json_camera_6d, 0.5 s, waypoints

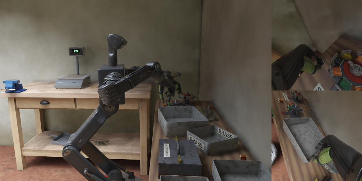R 174 56 1378, 0 98 21, 85 -11 51, 13, tips 15 27 124, 15 67 126, 7 43 74, -10 40 66, -21 39 60. L 396 27 2153, 32 95 3, -49 20 -85, 9, tips 15 -30 124, 16 -63 125, 7 -45 63, -10 -42 56, -22 -41 51. Base. Camera 562, -2 -98 -21
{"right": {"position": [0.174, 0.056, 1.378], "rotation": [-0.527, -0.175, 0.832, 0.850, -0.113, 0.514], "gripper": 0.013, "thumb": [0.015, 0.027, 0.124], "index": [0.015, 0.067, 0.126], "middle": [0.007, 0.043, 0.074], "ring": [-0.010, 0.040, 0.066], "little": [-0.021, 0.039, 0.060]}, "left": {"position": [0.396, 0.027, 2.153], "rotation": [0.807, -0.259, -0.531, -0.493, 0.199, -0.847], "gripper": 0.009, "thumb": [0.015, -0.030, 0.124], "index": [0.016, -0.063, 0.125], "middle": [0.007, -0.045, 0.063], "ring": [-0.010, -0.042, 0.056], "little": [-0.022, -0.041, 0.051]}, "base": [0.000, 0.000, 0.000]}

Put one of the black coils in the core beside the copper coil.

{"right": {"position": [0.174, 0.055, 1.377], "rotation": [-0.527, -0.175, 0.832, 0.850, -0.115, 0.514], "gripper": 0.013, "thumb": [0.016, 0.027, 0.124], "index": [0.016, 0.067, 0.126], "middle": [0.007, 0.043, 0.074], "ring": [-0.010, 0.040, 0.066], "little": [-0.022, 0.039, 0.060]}, "left": {"position": [0.373, -0.048, 2.071], "rotation": [0.675, -0.177, -0.716, -0.696, 0.167, -0.698], "gripper": 0.000, "thumb": [0.019, -0.050, 0.118], "index": [0.019, -0.043, 0.118], "middle": [0.007, -0.044, 0.063], "ring": [-0.011, -0.042, 0.056], "little": [-0.022, -0.042, 0.051]}, "base": [0.000, 0.000, 0.000]}
